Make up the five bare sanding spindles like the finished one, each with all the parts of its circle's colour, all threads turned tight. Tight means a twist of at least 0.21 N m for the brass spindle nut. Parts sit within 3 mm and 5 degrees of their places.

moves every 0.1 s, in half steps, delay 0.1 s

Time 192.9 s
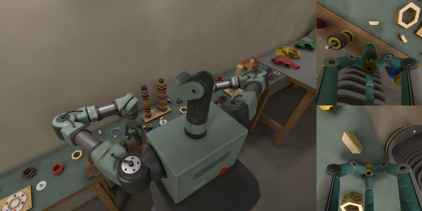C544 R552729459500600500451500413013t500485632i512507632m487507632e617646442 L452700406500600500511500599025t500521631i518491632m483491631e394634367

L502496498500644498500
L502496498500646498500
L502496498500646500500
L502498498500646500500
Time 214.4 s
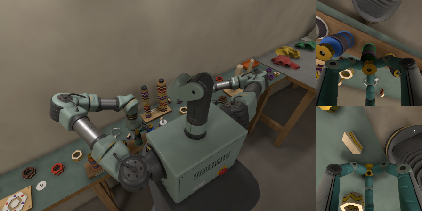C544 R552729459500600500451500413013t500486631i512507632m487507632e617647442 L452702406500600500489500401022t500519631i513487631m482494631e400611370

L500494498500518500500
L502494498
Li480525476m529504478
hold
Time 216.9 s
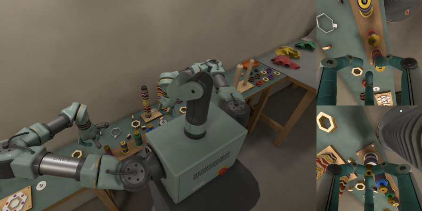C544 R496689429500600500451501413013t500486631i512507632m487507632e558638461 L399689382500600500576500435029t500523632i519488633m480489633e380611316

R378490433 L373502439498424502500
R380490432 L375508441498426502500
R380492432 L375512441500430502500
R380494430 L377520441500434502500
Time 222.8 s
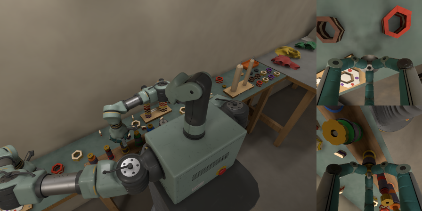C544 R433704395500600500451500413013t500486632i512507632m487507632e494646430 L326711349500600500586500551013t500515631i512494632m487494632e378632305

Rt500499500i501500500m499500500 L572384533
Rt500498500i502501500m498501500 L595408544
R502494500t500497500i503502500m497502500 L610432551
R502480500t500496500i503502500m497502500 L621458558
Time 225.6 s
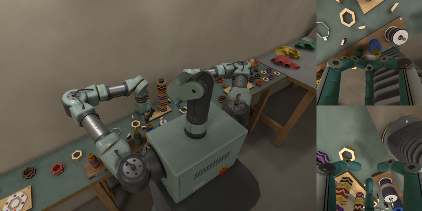C544 R529699451499600500451500413039t500472633i523513632m476514633e597638454 L468684419500600499586501551013t500515631i512494632m487494632e407615379

R622516551 L610502549
R622516551 L589500541
R622516551 L567500529
R622516551 L538498516
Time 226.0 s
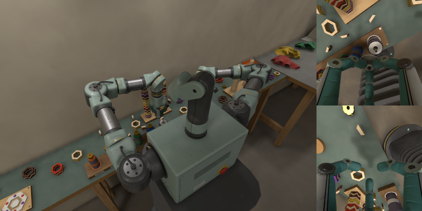C544 R551703460499600500451500413039t500472633i523513632m476514633e616637443 L486685427500600499586501551013t500515631i512494632m487494632e424616392

R620514550 L517498506
R614512546 L502498500502500500500
R603512543
R584510535
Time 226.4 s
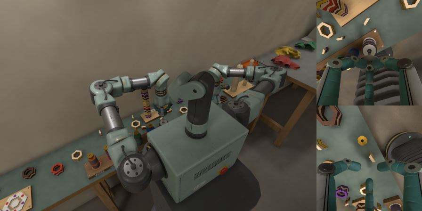C544 R571706469500600500451500413039t500472633i523513632m476514633e629635432 L489685429500600500586500551013t500515631i512494632m487494632e429616395

R563506527
R538502514
hold
hold
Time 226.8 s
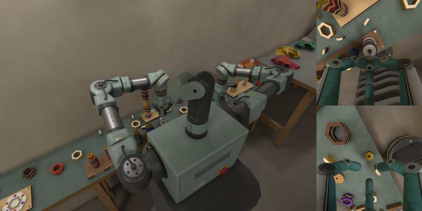C544 R581707473500600500451500413039t500472633i523513632m476514633e633635427 L489685429500600500586500551013t500515631i512494632m487494632e428616395

hold
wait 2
R498496496
R495496494 L496498496
hold
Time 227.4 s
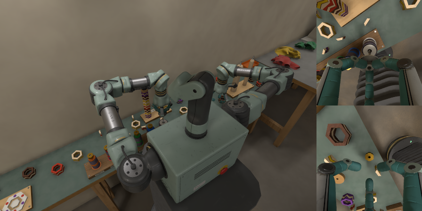C544 R581707473500600500451500413039t500472633i523513632m476514633e633635427 L489685429500600500586500551013t500515631i512494632m487494632e428616395

R496496496
hold
L500498496
hold
R500498498
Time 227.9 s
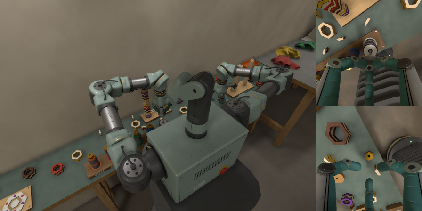C544 R581707473500600500451500413039t500472633i523513632m476514633e633635427 L489685429500600500586500551013t500515631i512494632m487494632e428616395

R502508498 L502508496
R502522496 L502522496
R504544496 L504540496
R502564498 L504550496
R502576498 L504550496
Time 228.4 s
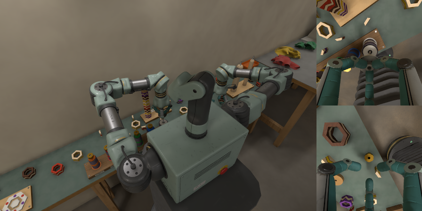C544 R581711473500600500451500413039t500472633i523513632m476514633e633635428 L489689429500600500586500551013t500515631i512494632m487494632e428619395

R500578498 L502542498
R500568496 L500534496
R500552496 L500526498
R500532496 L500518496
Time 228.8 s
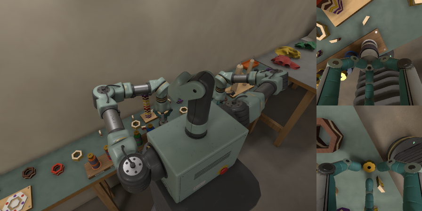C544 R581724473500600500451500413039t500472633i523513632m476514633e631638430 L490697429500600500586500551013t500515631i512494632m487494632e429624396

R500514496
hold
Rt500504500i498499501m502498500
Rt500507500i496498501m504497500
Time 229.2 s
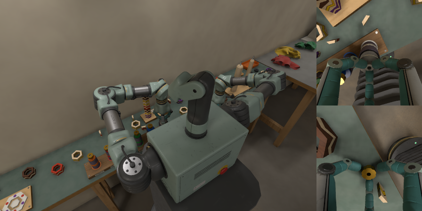C544 R581729473500600500451500413039t500472633i523513632m476514633e630640431 L490699429500600500586500551013t500515631i512494632m487494632e429626396

Rm504497500
Ri495497500m505497500
Rt500503500i495497500m505497500
Rt500498500i498499500m500500499
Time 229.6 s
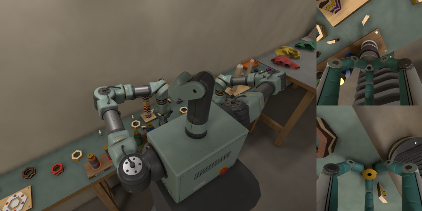C544 R581729473500600500451500413028t500479633i519511633m480511633e630640431 L490699429500600500586500551013t500515631i512494632m487494632e429626396

Rt500501498i497498497m503498497
Rt500504496i493497495m507496495
hold
Ri495497497
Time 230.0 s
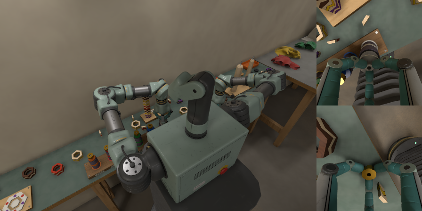C544 R581729473500600500451500413026t500479632i518510632m481510632e630640431 L490699429500600500586500551013t500515631i512494632m487494632e429626396

Rt500503499m506497497
hold
hold
R500482498 L500510496t500496498i492505494m509504494
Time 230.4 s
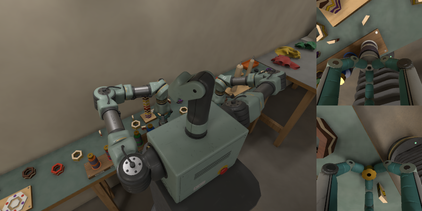C544 R581729473500600500451500413026t500479632i518510632m481510632e630640431 L490699429500600500586500551013t500515631i512494632m487494632e429626396

R500464498 L500520496
R498440496 L500528496
R493426487 L500524498
R477430458 L500516498
